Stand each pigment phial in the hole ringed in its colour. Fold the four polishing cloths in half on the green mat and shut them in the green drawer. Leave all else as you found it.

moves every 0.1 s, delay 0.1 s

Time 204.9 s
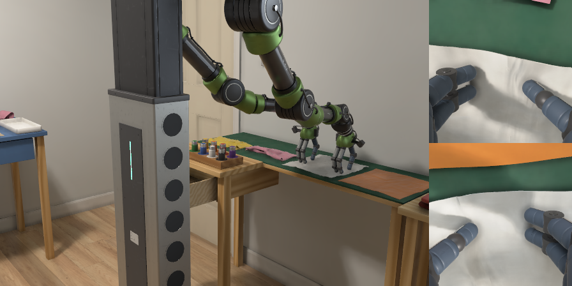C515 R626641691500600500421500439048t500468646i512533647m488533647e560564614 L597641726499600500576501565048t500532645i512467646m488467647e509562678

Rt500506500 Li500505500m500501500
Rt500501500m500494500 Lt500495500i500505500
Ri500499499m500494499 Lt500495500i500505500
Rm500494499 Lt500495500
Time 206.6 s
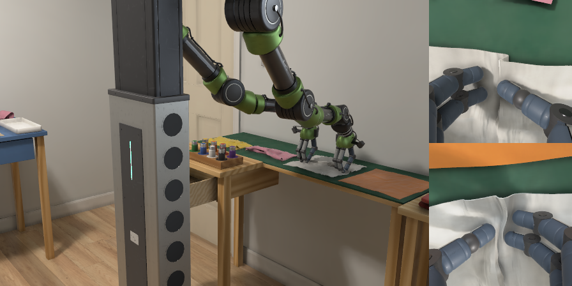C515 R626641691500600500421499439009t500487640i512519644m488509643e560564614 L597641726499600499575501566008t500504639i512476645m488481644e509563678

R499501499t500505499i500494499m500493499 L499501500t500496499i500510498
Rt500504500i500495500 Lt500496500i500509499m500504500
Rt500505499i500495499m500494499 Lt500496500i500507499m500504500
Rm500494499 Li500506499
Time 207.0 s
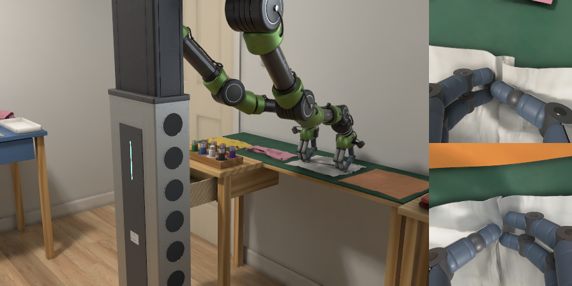C515 R626641691500600500421500439000t500492640i512512643m488505643e560565614 L597642726499600500575501566000t500499639i512485644m488487643e509563678

Rt500506498i500496499m500493498 Lt500496499i500507498m500504499
Rm500492498 Lt500495499i500508498m500505499
Rt500506498i500496499
Lt500495498
Rt500512495i500492498m500487495 Lt500489493i500514495m500510496
Rt500519489i500487494m500482491 Lt500483488i500519492m500516493
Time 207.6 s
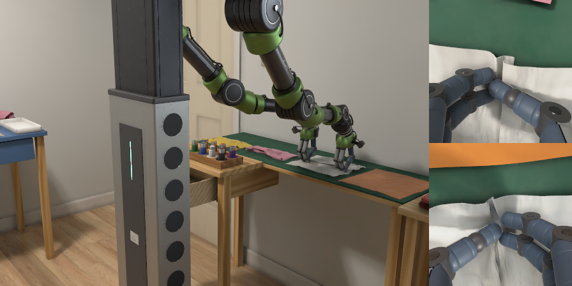C515 R626641691500600500421500438000t500492641i512509643m488505644e560565614 L597641726499600500576501566000t500497640i512485645m488488644e509563678

Rt500519489i500487494m500481491 Li500520492
Rt500519489i500487494m500481490 Lt500486491
Ri500488495 Lt500487492i500515494m500514494
Lt500510508i500497504m500497504
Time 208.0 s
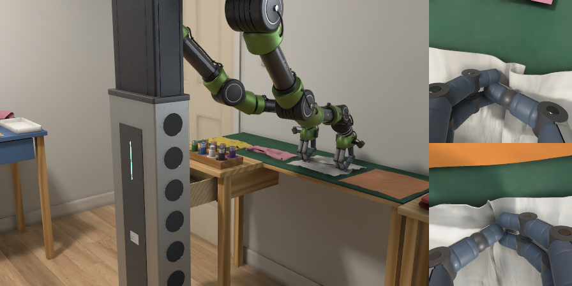C515 R626641691500600500421500439000t500494640i512506642m488504644e560565614 L597642727499600500576501566000t500492637i512492643m488492643e509563678

Rm500481490 Lt500509508
Li500499503m500499503
Ri500488494 Li500502501m500502501
R499499499 L499499499i500503501m500503501
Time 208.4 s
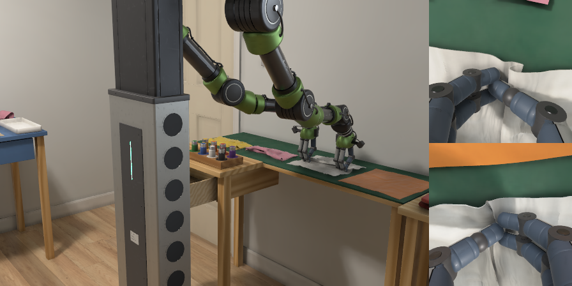C515 R626641691500600500421500439000t500495640i512506642m488504644e560565614 L597641727499600500576501565000t500496642i512491646m488491646e509563678

Li500504501m500504501
Rm500481490 L500500500i500505500m500505500
Li500506499m500506499
Rm500481490 Li500508499m500508499
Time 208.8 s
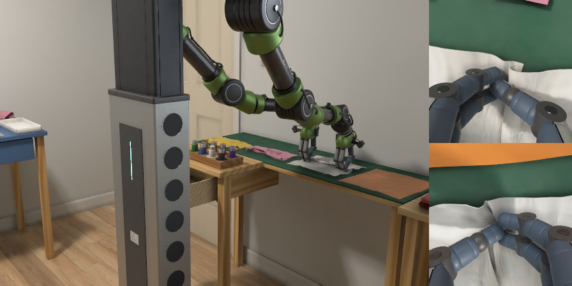C515 R626641691500600500421500439000t500495640i512506642m488503644e560565614 L597640727499600500576501565000t500498643i512492648m488493648e509563678

R500500500t500519489 Lt500496498i500509496m500509496
Lt500487492i500516492m500516492
L500500500t500491494i500511493m500511493
L500495499t500499498i500507496m500507496
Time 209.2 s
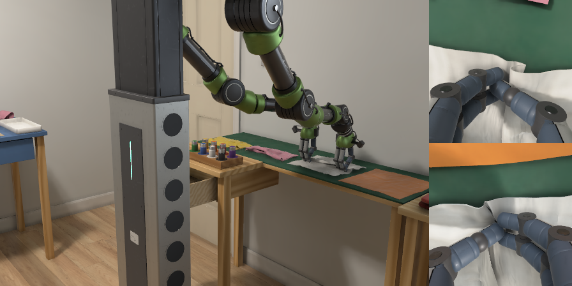C515 R626641691500600500421499439000t500495640i512506642m488503644e560564614 L597641727499600500576501565000t500497643i512495647m488496647e509562678

L501491499t500514502i500495499m500494499
L502488499t500518503i500492500m500491500
L503489500i500491500
L503493501t500519503i500485501m500485501
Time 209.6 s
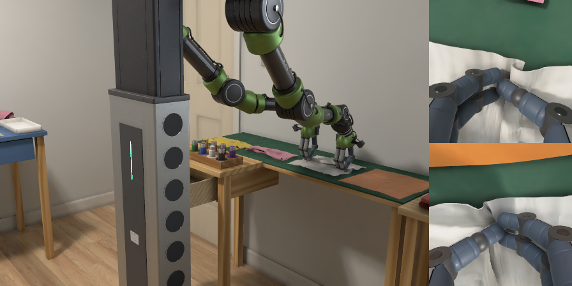C515 R626641691500600500421499439000t500495640i512506642m488503644e560564614 L598638727499600500576501565000t500509644i512491646m488491646e509563678

Lt500520501i500480500m500480500
Lt500519500i500480500m500480500
L499501500i500486500
L499504500
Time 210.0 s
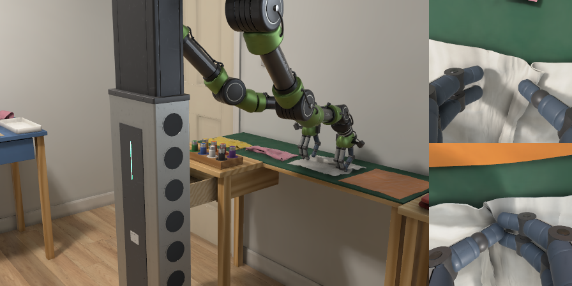C515 R626641691500600500421499439000t500495640i512506642m488503644e560564614 L598637727499600500576501565042t500530646i512471646m488471647e509562678

L499507499
L499508499
L499507499
hold
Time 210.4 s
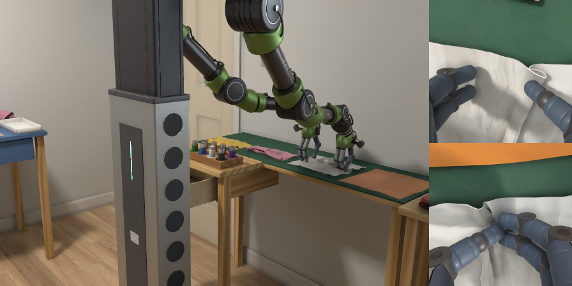C515 R626641691500600500421499439000t500495640i512506642m488503644e560564614 L598640727499600500576501565050t500534645i512467646m488467647e510561679

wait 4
L499501499
Lt500500501
L499502499
hold
L498503499
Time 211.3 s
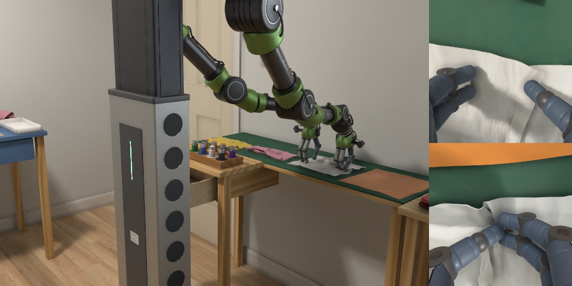C515 R626641691500600500421499439000t500495640i512506642m488503644e560564614 L599641727500600500576500566049t500533646i512467646m488467647e510561679

Lt500501500
Lt500502500
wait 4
L498502499499500500500t500502501
L497501499501500498500t500503501
L497500499503500496500
L496499498505500493500
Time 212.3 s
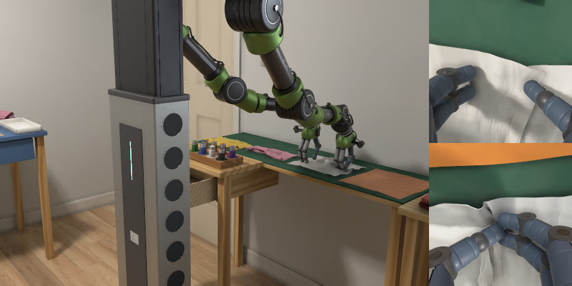C515 R626641691500600500421499439000t500495640i512506642m488503644e560564614 L599641727501600500576499566049t500533645i512467646m488467647e510561679

L496499498507500492500
L497500498507500491500t500500499
L497501498506500492500t500499499
L497502498i500499501
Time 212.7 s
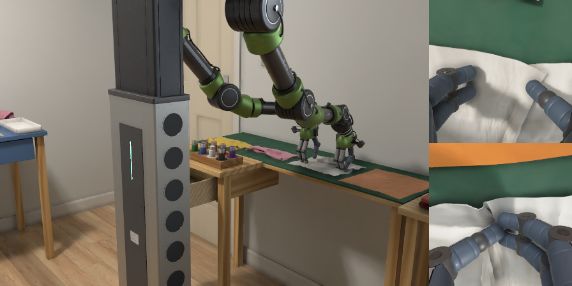C515 R626641691500600500421499439000t500495640i512506642m488503644e560564614 L598640727508599506575490565052t500536646i512467646m488467646e504567675

L496502497t500499500
L494503495
L492503493501500499500m500499501
L491503491i500497501
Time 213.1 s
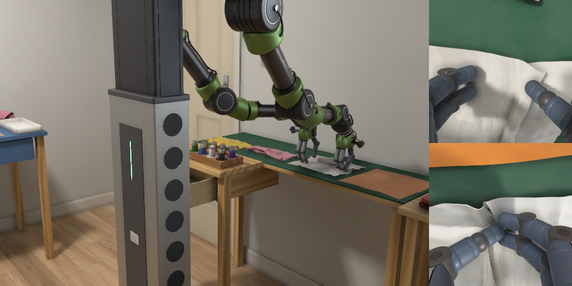C515 R626641691500600500421499439000t500495640i512506642m488503644e560564614 L598640727512599509575484565049t500535645i512469646m488468646e501570673

L489503490i500495501
L489504490i500493501m500496501
L489504490i500492501m500494501
L489504490i500491502m500493501
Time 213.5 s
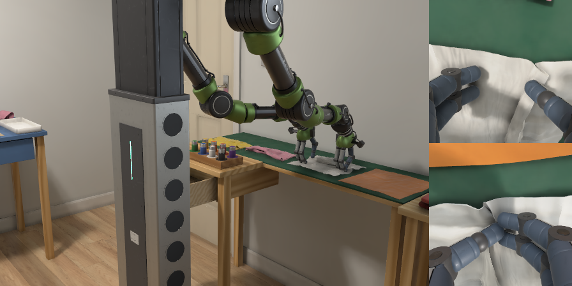C515 R626641691500600500421499439000t500495640i512506642m488503644e560564614 L596640724513599510575483565046t500534645i512472646m488471646e497573671

L489505489i500490502m500492501
L489505489i500489502m500491501
L489505490i500488502m500491501
L490505491i500487502m500490501
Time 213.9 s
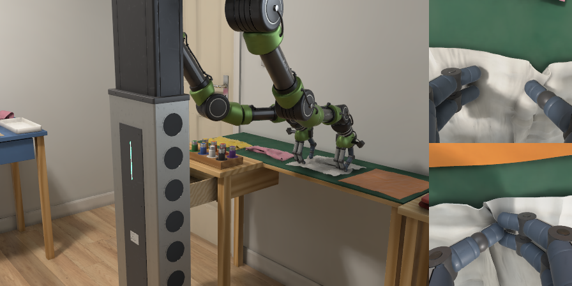C515 R626641691500600500421499439000t500495640i512506642m488503644e560564614 L593640722514599510574483564046t500534645i512472646m488471646e494575669

L492505493i500486501
Lm500490501
Li500485501
Lm500490502
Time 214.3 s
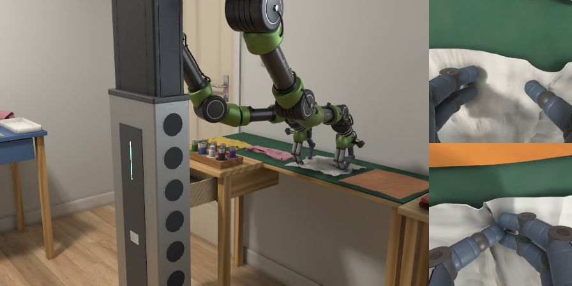C515 R626641691500600500421499439000t500495640i512506642m488503644e560564614 L592640720514599510575483564048t500534645i512470646m488469646e492576668

Li500486502
Li500486502m500490502
L495506497i500486502
L499500499t500501500i500485502m500488501
L497501499499500502500
L497502500498500503500
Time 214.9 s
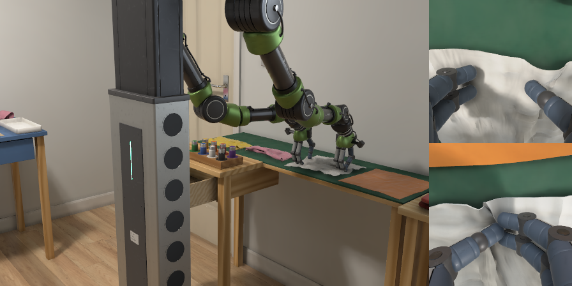C515 R626641691500600500421499439000t500495640i512506642m488503644e560564614 L592639720513599510575483564051t500534645i512467647m488467647e492576668

L498501502496500505500
L501499505495500507500i500490500m500496500
L505498507494500508500i500492500m500499500
L508497509494500508500i500496499m500505499
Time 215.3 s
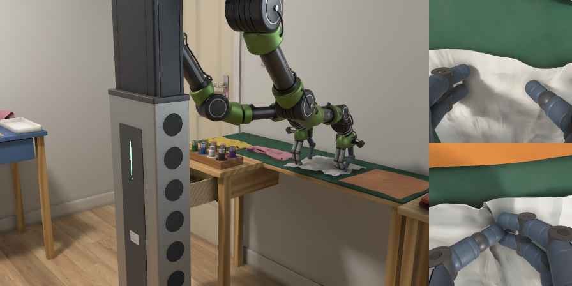C515 R626641691500600500421499439000t500495640i512506642m488503644e560564614 L592639720509599507575489565060t500535645i512459648m488458648e495575670

L511497510494500507500i500505499m500508499
L511499510495500507500i500510499
L509502508i500510499m500505500
L506505506
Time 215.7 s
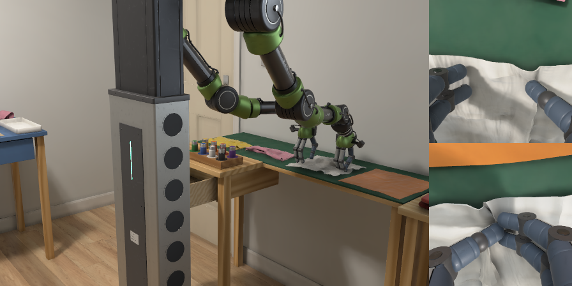C515 R626641691500600500421499439000t500495640i512506642m488503644e560564614 L595639723500600500576499565057t500535645i512459647m488463647e504568675

L503507503
L501506501
hold
L499503499
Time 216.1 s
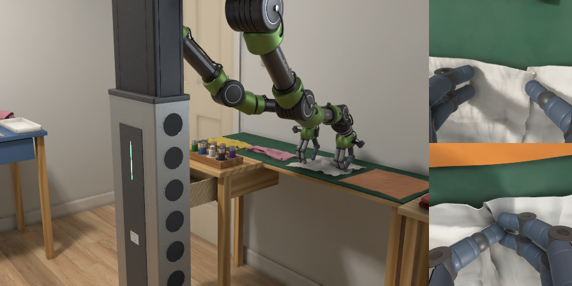C515 R626641691500600500421499439000t500495640i512506642m488503644e560564614 L597641725498600499576502565052t500534645i512465646m488466647e508563677

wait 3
Lt500502501
hold
Lt500503501
hold
hold
Lt500504501
L498502499m500501499
Lt500505501
hold
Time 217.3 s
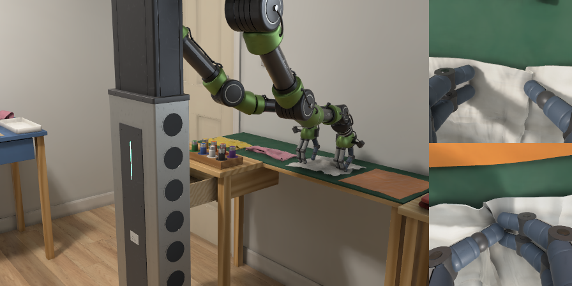C515 R626641691500600500421499439000t500495640i512506642m488503644e560564614 L597641725499600500576501565051t500534645i512465646m488467646e508563677

hold
Lt500505501m500499501
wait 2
Lt500506501
hold
L499503499
hold
L499502499t500497500i500505500m500505499
Lt500495500m500505500
Lm500505500
Lt500495500i500505500m500505500
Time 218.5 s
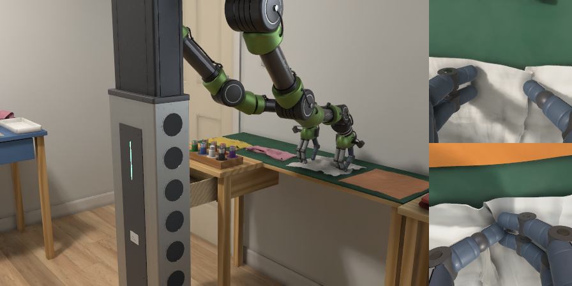C515 R626641691500600500421499439000t500495640i512506642m488503644e560564614 L597641725499600500576501565046t500532646i512469646m488469647e508563677

L497503498t500495500i500505500m500505500
Lt500495500m500505500
Lt500499500i500504500m500505500
L497503497i500504500m500505500
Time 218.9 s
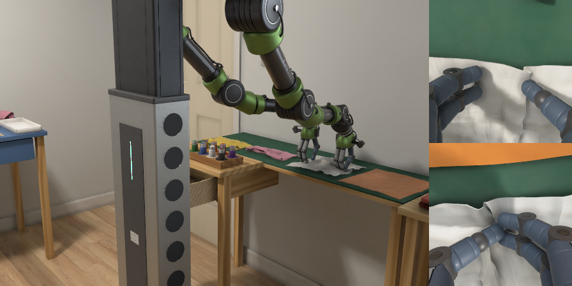C515 R626641691500600500421499439000t500495640i512506642m488503644e560564614 L597641726499600500576501565040t500531646i512474646m488474647e509563678

Li500504500m500505500
Li500504500m500505500
Lt500499500i500504500m500505500
Li500504500m500505500
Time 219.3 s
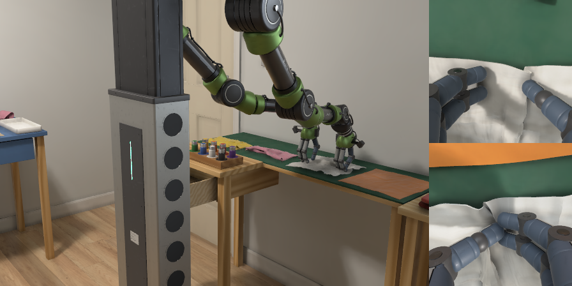C515 R626641691500600500421499439000t500495640i512506642m488503644e560564614 L597641725499600500576501565036t500532646i512478646m488480647e508563677

L497504498i500504500m500505500
Lt500499500i500504500m500505500
L497503498i500504500m500505500
Li500505500m500505500
Lm500506500
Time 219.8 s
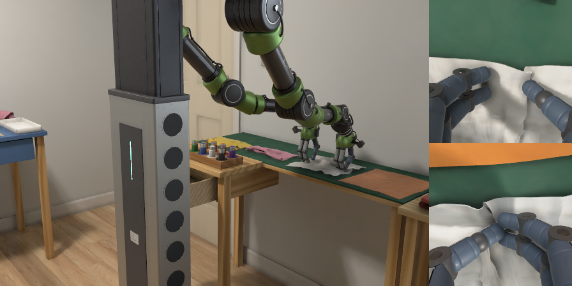C515 R626641691500600500421499439000t500495640i512506642m488503644e560564614 L597641725499600500576501565032t500532646i512482646m488484647e508563677

Lt500499500i500505500m500506499
Li500505500m500501499
L498503499500500500500i500505500m500501499
Lt500499500i500505500
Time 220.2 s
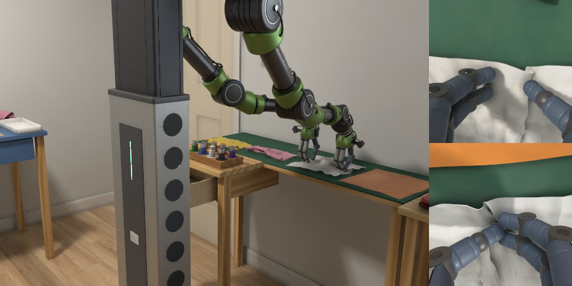C515 R626641691500600500421500439000t500495640i512506642m488503644e560564614 L597641725499600499576501565029t500533646i512487647m488486647e508563678

L498502498i500505500
Li500506500
Lt500497500i500502499m500501500
L499503499t500494499i500504498m500504499
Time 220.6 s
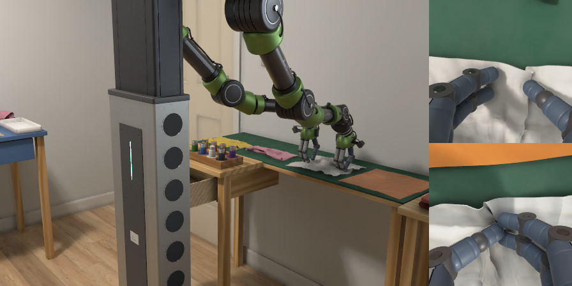C515 R626641691500600500421500439000t500495640i512506642m488503644e560564614 L597641725499600500576501565027t500533646i512490647m488487647e508563677

L499503499t500490498i500507497m500507498
hold
Lt500492498
Lt500493499i500503499m500504499
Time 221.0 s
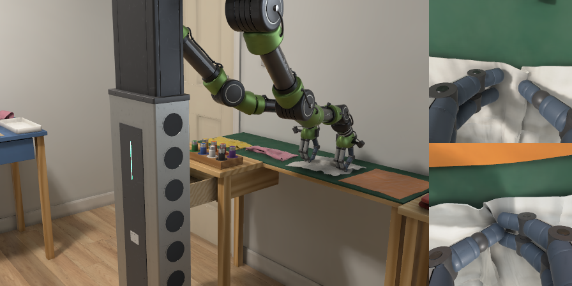C515 R626641691500600500421499439000t500495640i512506642m488504644e560564614 L597641725499600500576501565015t500527644i512496645m488493645e508563677

L497502498i500503499
hold
Lt500496500i500503500m500502500
L497503498t500496499m500502500
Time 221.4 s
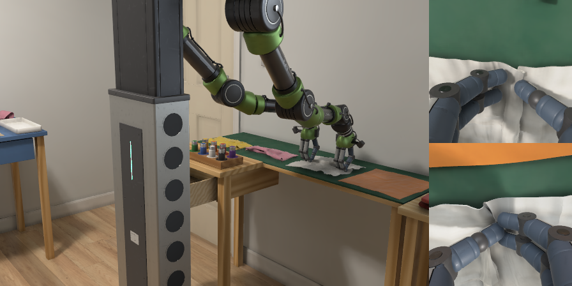C515 R626641691500600500421499439000t500495640i512506642m488503644e560564614 L597641725499600500576501565009t500523644i512498644m488496644e508563677

Lt500503502i500495503m500496503
R499499499 L499499499500500500500i500500502m500500502
Li500501502m500501502
Lt500503501m500503501
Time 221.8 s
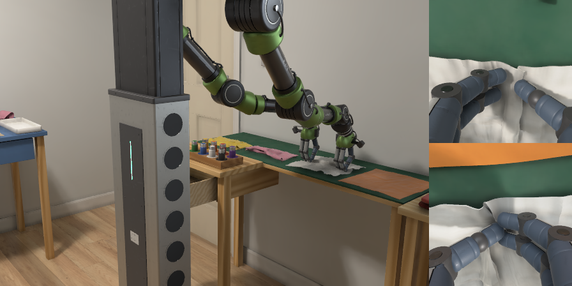C515 R626641691500600500421499439000t500495640i512506642m488503644e560564614 L597641725499600500576501565010t500523645i512498646m488495646e508563677

Lm500504500
Lt500497499i500502499m500502499
Lt500492498i500504497m500504497
Lt500491498i500505497m500504497
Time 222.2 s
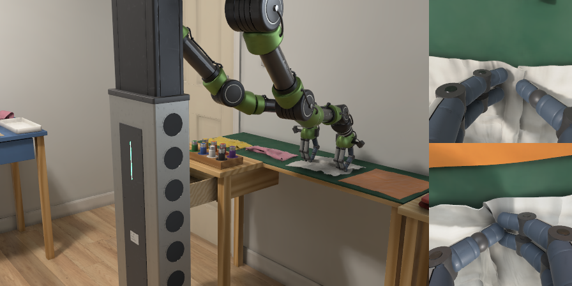C515 R626641691500600500421499439000t500495640i512506642m488503644e560564614 L597641725499600500576501565008t500524645i512499647m488498646e508563677

L499497500t500493499i500500499m500499499
L498493499t500497500i500489501m500490501
L497489499499500500500t500506501i500476502m500478502
L497488498t500500502i500484502m500486502
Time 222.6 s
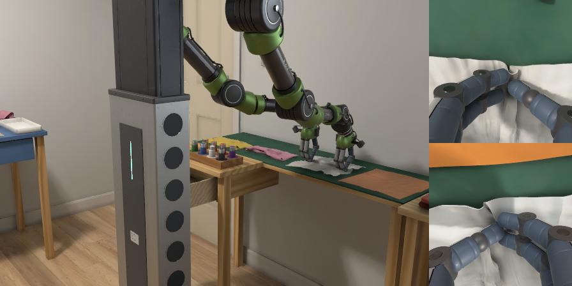C515 R626641691500600500421499439000t500495640i512506642m488503644e560565614 L597640725499600500576501565003t500517644i512497645m488496645e508563677

L497490498t500508501i500482501m500483501
Lt500514501i500482501m500482501
Lt500518500i500480500m500480500
Lt500514500
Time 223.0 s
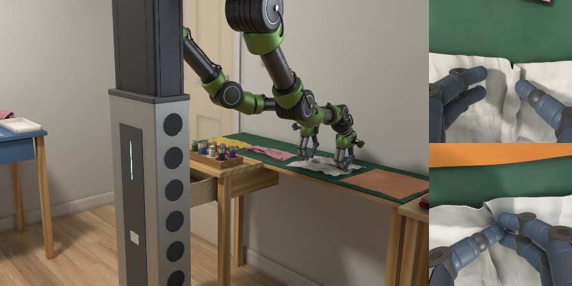C515 R626641691500600500421499439000t500495640i512506642m488503644e560565614 L596637725499600499576501565036t500527646i512475647m488474647e507565677

hold
hold
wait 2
L500502500
L500505500
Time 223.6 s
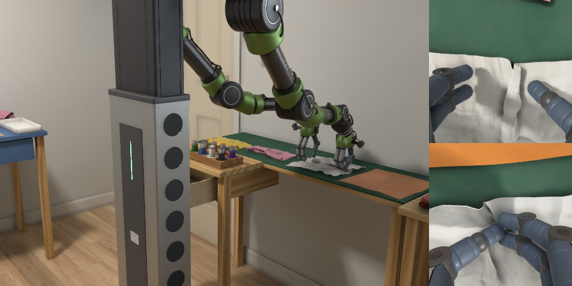C515 R626641691500600500421499439000t500495640i512506642m488503644e560565614 L596637725499600499576502565057t500538645i512463647m488463646e507565677

L499507500
L499507499
L499505499
hold
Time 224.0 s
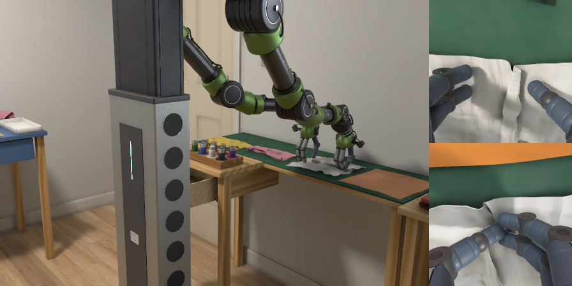C515 R626641691500600500421499439000t500495640i512506642m488503644e560565614 L597639725499600499576502565058t500538645i512463647m488463646e507564677

hold
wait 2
L499500500
L499501500
L499503500
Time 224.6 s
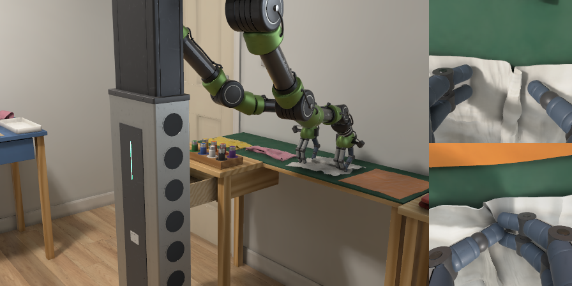C515 R626641691500600500421499439000t500495640i512506642m488503644e560565614 L597640725499600499576502565058t500538645i512463647m488463646e508564677

L499504499
L499505499
L498506499
Rm500480489 L498505499
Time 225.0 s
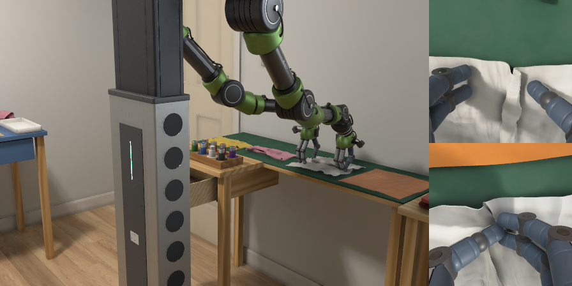C515 R626641691500600500421499439000t500495640i512506642m488503644e560565614 L597641725499600499576501565057t500537645i512463647m488463646e508563678

Lt500502500
L498504499
hold
Lt500503501
Li500502500
hold
Lt500504501i500502501
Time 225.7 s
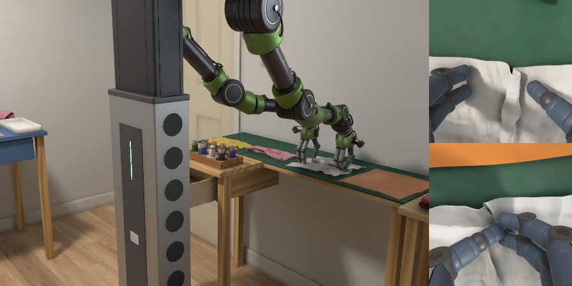C515 R626641691500600500421500439000t500495640i512506642m488503644e560564614 L597641725499600499576501565057t500537645i512462646m488463646e508563678

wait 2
L499499499500500500500t500504501
L498499498i500502500
L496499497i500502500
L494500495t500503500
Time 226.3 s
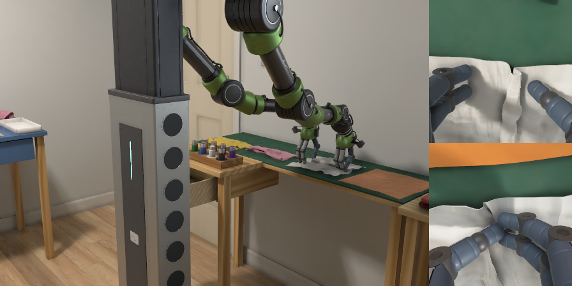C515 R626641691500600500421499439000t500495640i512506642m488503644e560564614 L597641725499600499576501565058t500538646i512463647m488463646e508564677

L492500494
L492500493i500499500
L493500495i500501500m500501500
L495501497t500493499i500505499m500505500
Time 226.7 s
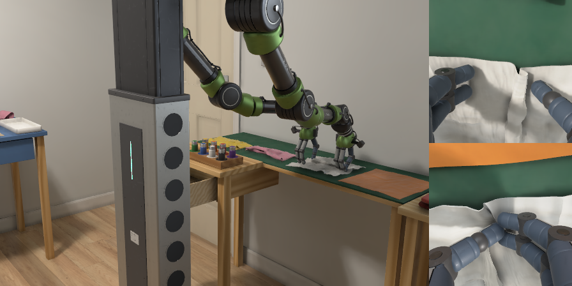C515 R626641691500600500421499439000t500495640i512506642m488503644e560565614 L595641724500600499576501565061t500542646i512465647m488463646e505566676

Lt500486498i500510499m500510499
L498501499t500483497i500512498m500512498
L499501499t500488498
Li500508499m500506499
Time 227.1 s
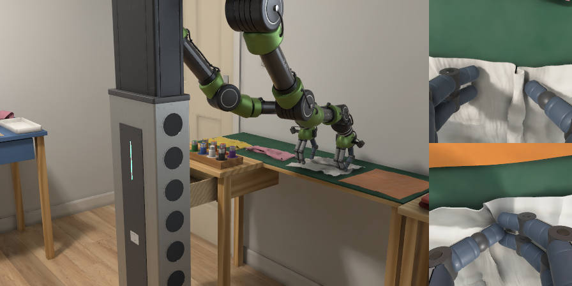C515 R626641691500600500421499439000t500495640i512506642m488503644e560565614 L594641723500600499576501565044t500532645i512472646m488471646e504567675

Lt500498500i500505500m500503500
Lt500500501i500503501m500501501
Lt500501501i500501501
L499501500500500500500t500502501
L499502500m500500501
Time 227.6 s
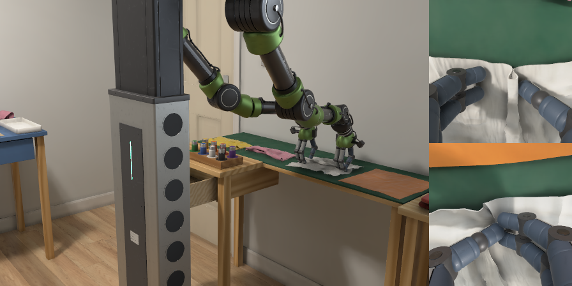C515 R626641691500600500421499439000t500495640i512506642m488503644e560565614 L594641723499600499576501565033t500527644i512477646m488476646e505567675

L499503500
Lt500502501
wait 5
Lt500496499i500506499m500504499
Lt500486496i500514497m500512497
Lt500475490i500522493m500521493
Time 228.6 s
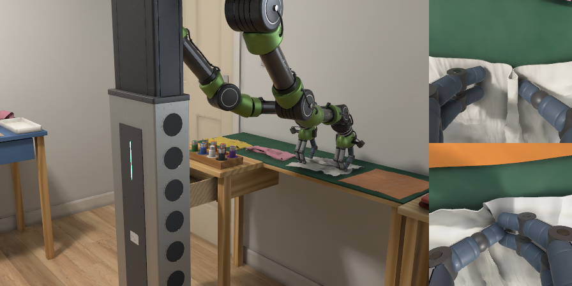C515 R626641691500600500421500439000t500495640i512506642m488503644e560564614 L594641723499600499576501565032t500526644i512477646m488476646e505567676

Lt500473488i500526491m500522492
Lt500480491i500523492m500518494
Lt500487495i500516495m500513496
L499500499m500514495
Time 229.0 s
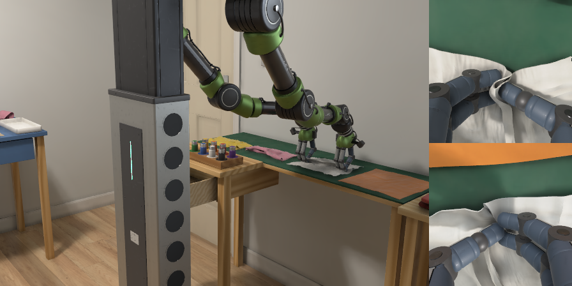C515 R626641691500600500421499439000t500495640i512506642m488503644e560564614 L594642723499600499576501565000t500506637i512493642m488492642e505566676

Lt500487494i500516493m500514494
Lt500485493i500517492m500515493
Lm500516493
hold
hold
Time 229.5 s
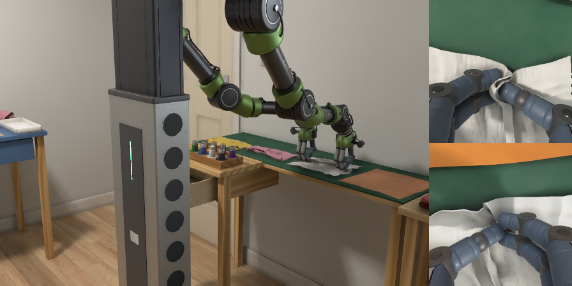C515 R626641691500600500421499439000t500495640i512506642m488503644e560564614 L594642723499600499576501565000t500506639i512493644m488492643e505566676

Lt500484492i500518492
L499501499
R500498500 L499500499
R500496500 L500499500i500519491m500517492
R500492500 L500496500t500483491
R499489500 L501492501
R499486500 L502488502i500519490m500518491
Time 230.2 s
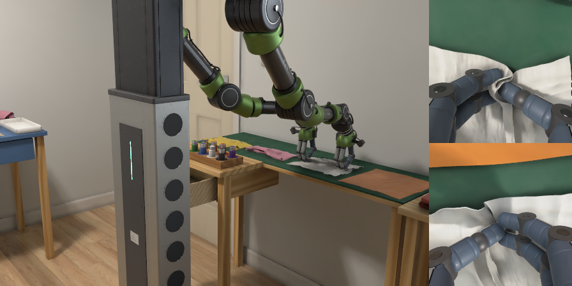C515 R626640691500600500421499439000t500495640i512506642m488503644e560565614 L594641723499600499576501565000t500506640i512494644m488493644e505566676

R499483500 L503485502
R500481500 L503483502
R501479501 L504482503i500519490
R501479501 L504481503
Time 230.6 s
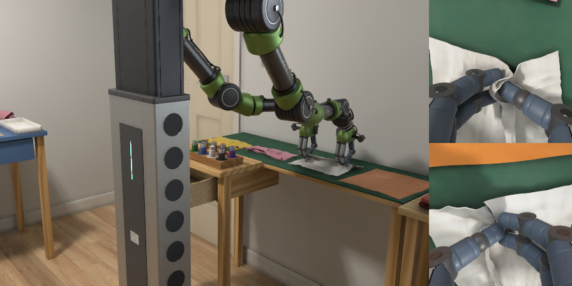C515 R626635692500600500421500439000t500495640i512506642m488503644e560565613 L596637724499600499576501565000t500506640i512494645m488493644e505566676

R502479502 L504482504
R502479502 L504483503
R503479502 L505482504
R503479503 L505482504
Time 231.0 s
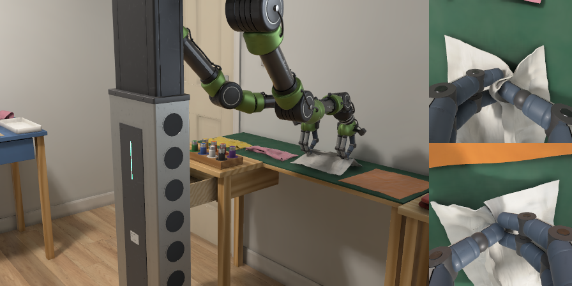C515 R627629693500600500421500439000t500495640i512506642m488503644e560565614 L597632725499600499576501565000t500506640i512494645m488493644e506565677

R504480503 L506482505
R504480504 L506483505
R505480504 L506483505
R505480504 L506483505
